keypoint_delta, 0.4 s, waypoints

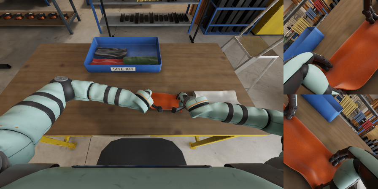R 203 542 268, -3 100 2, 12 -1 99, 59, tips 13 3 105, 18 75 105, 3 75 105. L 36 545 291, 5 100 2, -17 3 -99, 60, tips 13 -3 104, 18 -75 105, 3 -76 105. Base. Head 0 55. Camera 559, 0 85 52, 100 0 0

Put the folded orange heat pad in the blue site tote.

R500502502499499492500502501t499500500i500500500m500500500 L501503504498498497497503488t500500500i500499500m500500502 B500500500
